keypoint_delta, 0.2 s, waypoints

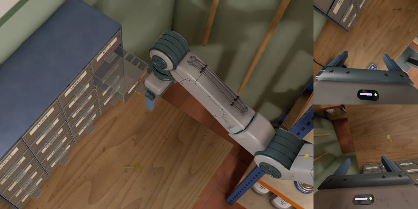R 60 1012 497, -1 100 0, -61 -1 -79, 95. L -216 1015 99, -1 96 28, 100 4 -9, 110. Camera 1238, 4 91 41, 100 -4 0

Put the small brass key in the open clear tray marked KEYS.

R506495492479503463494494528 L500500500500500500500500500
